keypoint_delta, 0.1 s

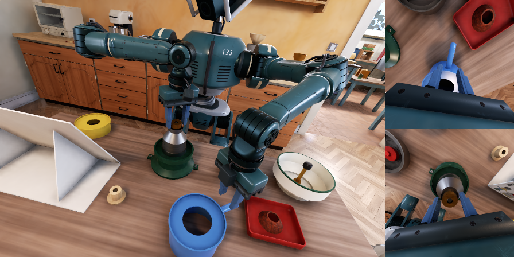R -16 297 483, -1 100 1, -86 0 -51, 46. L 137 366 267, 0 100 0, 50 0 -87, 34. Base. Camera 481, 7 54 84, 99 -13 0

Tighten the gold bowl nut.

R500500500466500479535500520 L500500500 B500500500
